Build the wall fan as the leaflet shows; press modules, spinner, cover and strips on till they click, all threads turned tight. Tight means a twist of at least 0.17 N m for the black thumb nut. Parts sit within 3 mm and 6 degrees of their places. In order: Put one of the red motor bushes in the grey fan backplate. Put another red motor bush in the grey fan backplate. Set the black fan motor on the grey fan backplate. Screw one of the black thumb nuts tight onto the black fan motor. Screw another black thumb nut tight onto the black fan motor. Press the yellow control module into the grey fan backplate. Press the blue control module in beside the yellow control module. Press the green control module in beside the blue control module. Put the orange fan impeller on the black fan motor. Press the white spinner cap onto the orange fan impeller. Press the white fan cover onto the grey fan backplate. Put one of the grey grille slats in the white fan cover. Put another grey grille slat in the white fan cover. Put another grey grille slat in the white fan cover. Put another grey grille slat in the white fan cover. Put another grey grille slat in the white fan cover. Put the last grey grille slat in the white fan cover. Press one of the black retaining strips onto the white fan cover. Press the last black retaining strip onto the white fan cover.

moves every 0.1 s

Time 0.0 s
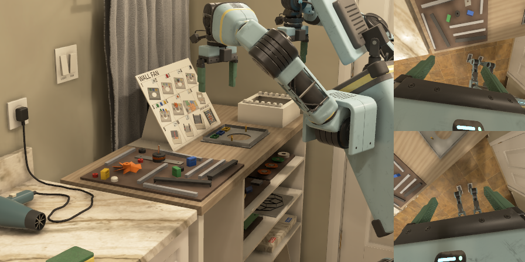C516 R583598787500600500577500564110e653570803 L516601707500600500577500564110e549564640

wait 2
L500500499
L499500496501498500500
L498499493501497500500
L497499491502496500500
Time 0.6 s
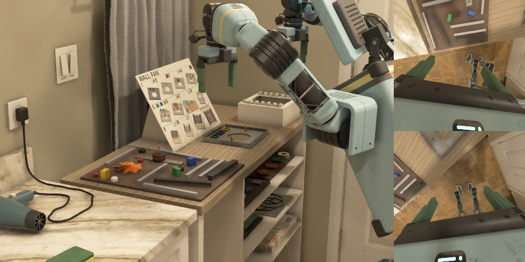C516 R583598787500600500577500564110e653570803 L516601705500600501575500566110e549564638

L497499490503496500500
L497500488503495499500
L497500485503494499500
L496501484503493499500
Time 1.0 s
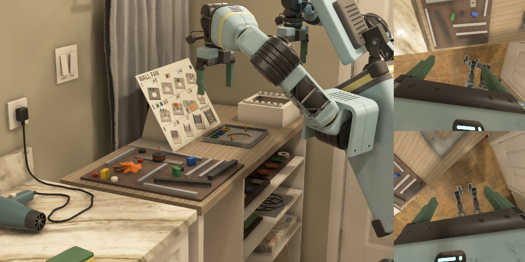C516 R583598787500600500577500564110e653570803 L515601700500600506570496572110e549568632

L496502483504492499500
L497502482504492499500
L497503482505492498500
L497505483505492498500
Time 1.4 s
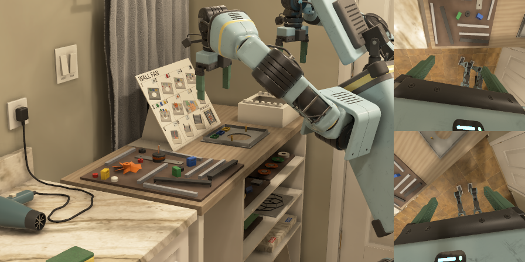C516 R583598787500600500577500564110e653570803 L513602693501599513561489579110e549575624

L497508484505492497500
L498509485505492497500
L498510487506492496500
L499510490506492496500e495527486
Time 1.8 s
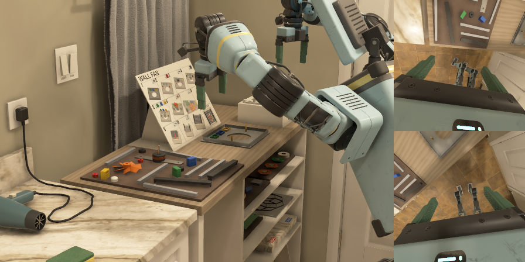C516 R583598787500600500577500564110e653570803 L512606686504598522550479584110e549584616

L500511493505493496500e493529489
L500512496505494496500e492530492
L500513500506495495500e491531494
L502512503505496495500e489529498
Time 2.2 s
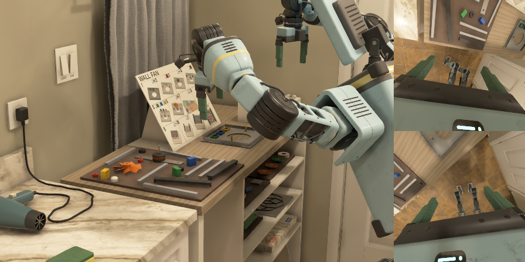C516 R583598787500600500577500564110e653570803 L512611684508595531540469586110e546598612

L502511507504496496500e487528502
L502510511504497496500e486528505
L502510516505498496500e484526510
L502509520504500496500e482525514
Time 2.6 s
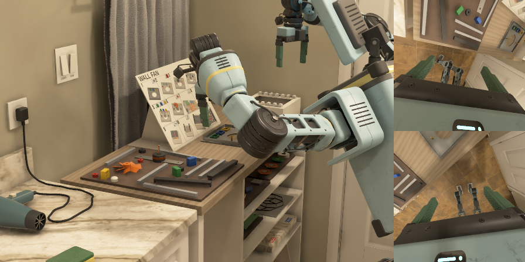C516 R583598787500600500577500564110e653570803 L513616689512592538534460585110e540610614

L502507524504501495500e480521518
L502506529503501495500e479519523
L502505534502502496500e478517529
Re500499500 L502504537502503496500e478511532
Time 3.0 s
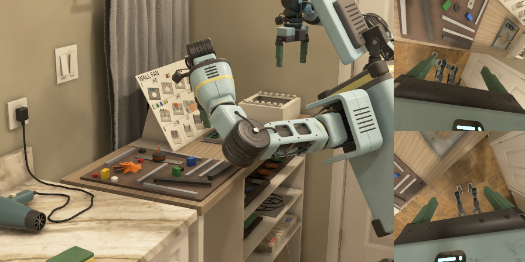C516 R583598787500600500577500564110e653570803 L514618701518589542533454583110e530618625

Re500500499 L502503540501504496500e480505534
L504500544500504497500e479500538
Re500499499 L506499544498505499500e483495539
Re501500500 L508499541497504500500e486490538
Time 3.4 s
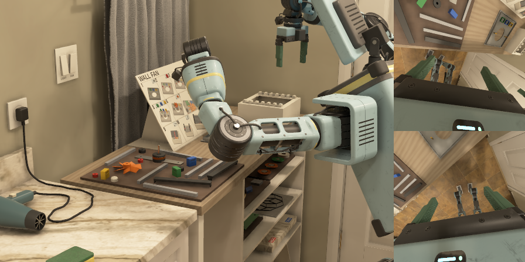C516 R583598787500600500577500564110e653570803 L515619720525588540536454581110e521618641

Re501500500 L510498538495504502500e489486536
L510497534494503503500e493482534
L509497529493503504500e495482531
L508498524493502505500e498480526
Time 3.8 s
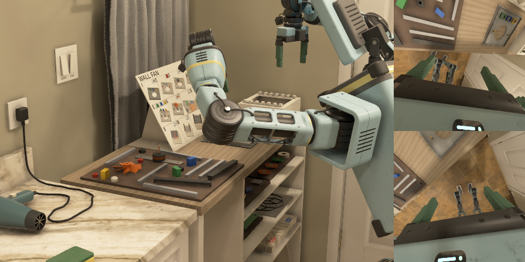C516 R583598787500600500577500564110e653570803 L519617735523593530542463583110e518611656

L508499519492501505500e500479523
L506499514492500506500e502479518
L504499511492500506500e503480515
L503499508493500506500e503483514
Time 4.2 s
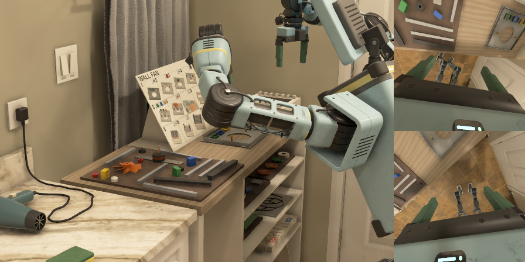C516 R583598787500600500577500564110e653570802 L522617741516597518545477586110e518602665

L502499506493500506500e504482513
L501499504493499506500e504485510
L500499503494498505500e504486509
L499499502495498504500
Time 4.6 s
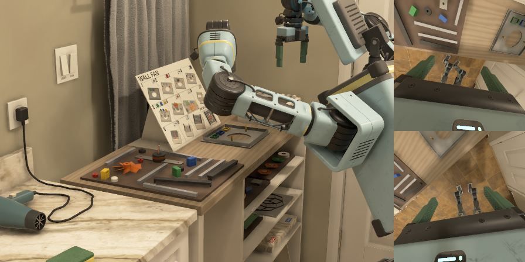C516 R583598787500600500577500564110e653570803 L522617744507599508545490589110e520596670

L499498501495499504500e504489506
L499499500496499504500
L499498500497499503500e504490502
L499499500498499502500
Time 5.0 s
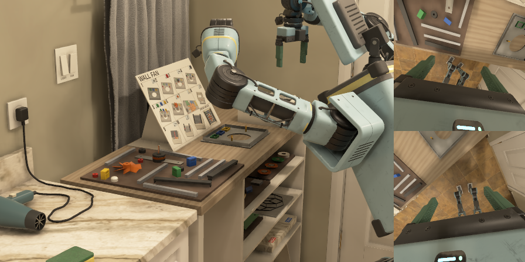C516 R583598787500600500577500564110e653570803 L522616744502600501544498590110e521591672

L500499500498500502500
L500500500499500501500
hold
hold
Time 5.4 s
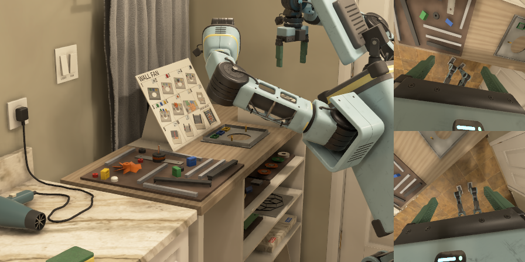C516 R583598787500600500577500564110e653570803 L522616744500600500543500590110e522590672

hold
B506500502
B518500506
B533500511
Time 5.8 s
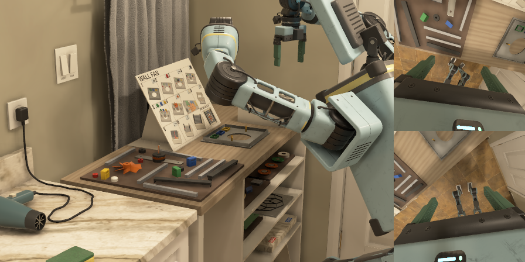C516 R579598789500600500576500565110e650570805 L519615745500600501542500591110e520590674

B546501515
B555501518
B558501519
B557501519
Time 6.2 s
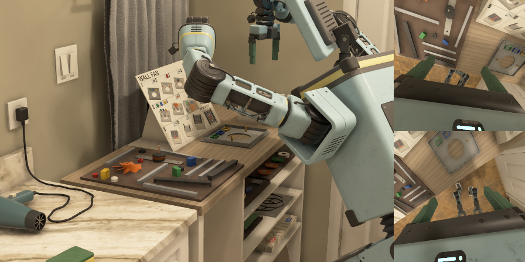C516 R557598803500600500572500569110e630570821 L500616756500600500537500593110e506590683

B552501518
B543501515
B530501510
B515500505
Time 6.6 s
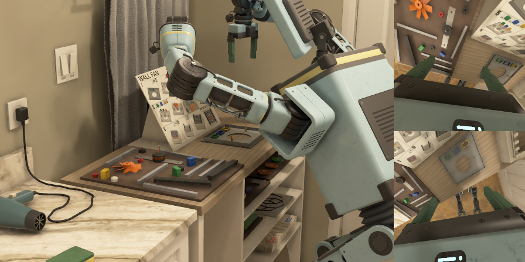C516 R541599812501600499570500572110e611570834 L486616763500600500534500594110e494590691

hold
hold
hold
hold
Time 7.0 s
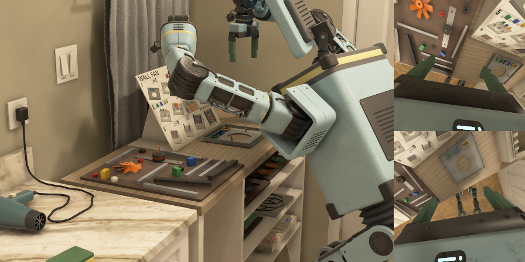C516 R543598811500600500569500572110e611570834 L487616762500600500533500594110e494590691

hold
hold
hold
R502497507 L495500497500506500500
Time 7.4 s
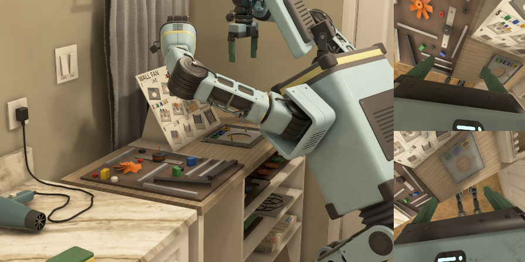C516 R542598812500600500569500572110e611570834 L486616762500600500535500594110e494590691

R504494516 L489502495500512500500
R506495526 L483506492500518500500
R509499534 L478512490500523500460
R511502542 L473519487500528500460
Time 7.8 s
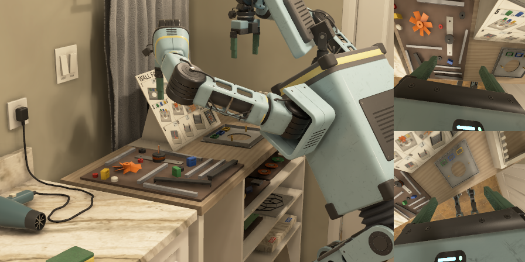C516 R546597824500600500569500572110e614571839 L478619758500600500561500579093e493594689

R512504547 L470524485500532501460
R512506549e517507518 L469529484500534501460e497516486
R513508549 L469534485500534500461e498515487
R513508548 L471540486500533500500
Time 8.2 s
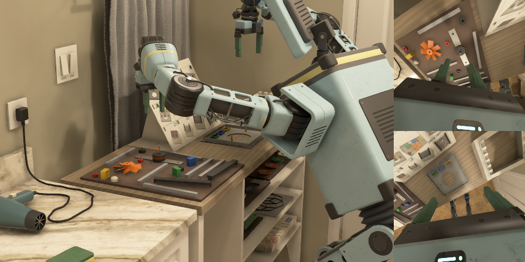C516 R551600845500600500569500572110e621574847 L465633751500600500592500540035e491601684

R512510548 L473544487500530501500
R512512548 L477546488500525501500
R513512548 L482546490500520500500
R513513548 L488542494500513500500
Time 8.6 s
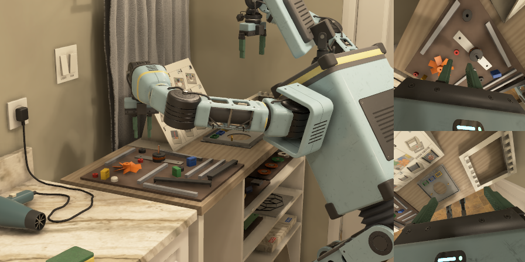C516 R556605866500600499569500572110e625579854 L456653747501600500600499506032e490610679

R512515548 L493536497501508500500e500509496
R512516546 L497528498501504501500
R512518546 L499520499500502501500
R511520543 L500511500
